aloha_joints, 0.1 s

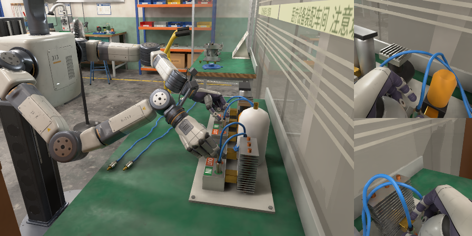R joints 47 14 -23 78 -12 -74 99, 781 -259 896, 68 20 -70, 37 -93 9, 12, tips 15 28 124, 15 66 125, 6 44 72, -10 41 64, -21 39 58. L joints 87 13 -100 71 31 -61 140, 775 9 899, 55 -45 -71, -69 -71 -8, 13, tips 15 -27 124, 15 -67 125, 7 -43 73, -10 -41 65, -22 -40 57. Torso joints 594. Base. Camera 808 -936 1278, -20 90 -38, 98 22 0
[1.524, 0.235, -1.739, 1.241, 0.534, -1.068, 2.441, 0.14, 0.015, -0.027, 0.124, 0.015, -0.067, 0.125, 0.007, -0.043, 0.073, -0.010, -0.041, 0.065, -0.022, -0.040, 0.057, 0.819, 0.247, -0.397, 1.364, -0.218, -1.294, 1.721, 0.13, 0.015, 0.028, 0.124, 0.015, 0.066, 0.125, 0.006, 0.044, 0.072, -0.010, 0.041, 0.064, -0.021, 0.039, 0.058, 0.594, 0.000, 0.000, 0.000]

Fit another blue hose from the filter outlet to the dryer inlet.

[1.541, 0.304, -1.744, 1.373, 0.522, -1.120, 2.476, 0.13, 0.015, -0.027, 0.124, 0.015, -0.067, 0.125, 0.006, -0.044, 0.074, -0.010, -0.041, 0.066, -0.022, -0.040, 0.058, 0.787, 0.265, -0.388, 1.434, -0.211, -1.326, 1.712, 0.15, 0.015, 0.027, 0.124, 0.015, 0.067, 0.125, 0.007, 0.043, 0.074, -0.010, 0.040, 0.065, -0.021, 0.039, 0.060, 0.597, 0.000, 0.000, 0.000]
